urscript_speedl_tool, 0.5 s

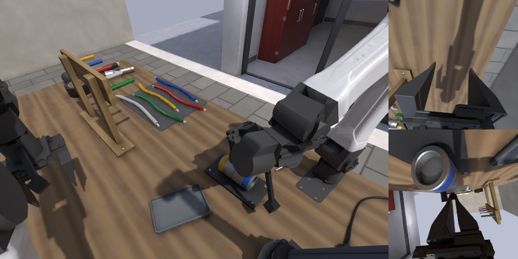R 81 409 333, -45 58 67, -84 -2 -55, 8. L -328 372 230, 1 100 1, -78 1 -62, 75. Camera 1285, -4 66 75, 100 6 0

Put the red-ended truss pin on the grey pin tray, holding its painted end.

speedl(in_tool([-0.051, 0.005, -0.035, 0.00, 0.02, -0.02]), a=5) # right
rq_move(255) # right
speedl(in_tool([0.000, 0.000, 0.000, 0.00, 0.00, 0.00]), a=5) # left
rq_move(0) # left
